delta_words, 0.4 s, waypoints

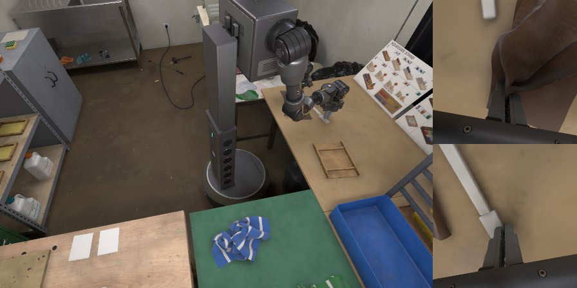R 631 1006 1019, 0 100 0, 99 0 17, 4. L 518 1004 1236, 9 100 1, -99 9 -8, 3. Base. Camera 1864, -3 77 63, 100 4 0

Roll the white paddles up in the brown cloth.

R right 20 near 40 tipaway 0 open 3 L up 4 tipaway 0 open 27 B500500500
